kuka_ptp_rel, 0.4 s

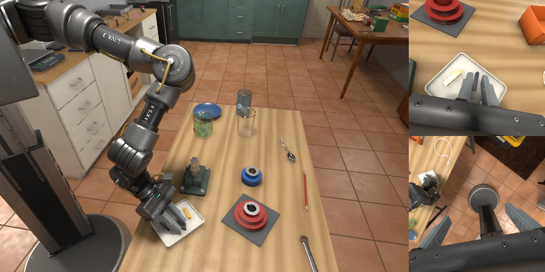R joints 151 -5 -117 105 -38 50 -151, 386 33 473, 0 0 -100, 0 -100 0, 110. L joints 74 39 -124 105 -52 -65 4, 516 367 25, 58 34 -74, 50 -86 0, 18. Torso joints 869. Camera 876 211 648, -64 44 -62, 57 82 -1

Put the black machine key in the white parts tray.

R: PTP_REL {A1 0.04, A2 0.06, A3 -0.03, A4 -0.02, A5 -0.01, A6 0.07, A7 -0.07}
L: PTP_REL {A1 3.44, A2 0.83, A3 4.23, A4 5.96, A5 -16.17, A6 1.47, A7 11.84}
